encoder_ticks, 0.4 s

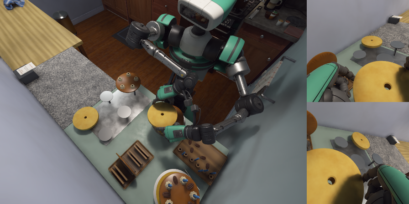R joints 122 5 -104 94 93 -109 142, 441 10 217, 2 -2 -100, 49 -87 3, 56, tips 12 -1 124, 13 97 125, 6 43 73, -10 40 65, -21 40 58. L joints 77 41 -58 81 108 -73 1, 539 85 216, -38 -41 -83, -72 69 -1, 57, tips 12 2 125, 12 -97 125, 6 -43 72, -10 -41 64, -21 -39 58. Torso joints 276. Base. Camera 790 142 887, -44 -24 -87, -50 87 1
3441,2108,860,3113,3105,812,3658,56,12,-1,124,13,97,125,6,43,73,-10,40,65,-21,40,58,2930,2517,1391,2967,3281,1222,2054,57,12,2,125,12,-97,125,6,-43,72,-10,-41,64,-21,-39,58,276,0,0,2048

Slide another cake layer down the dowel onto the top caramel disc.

3428,2023,892,3065,3180,759,3786,55,15,-1,124,15,94,126,6,43,73,-10,40,64,-21,40,58,2908,2552,1411,2996,3338,1157,1975,56,15,1,125,15,-95,126,6,-43,72,-10,-41,64,-21,-39,59,276,0,0,2048
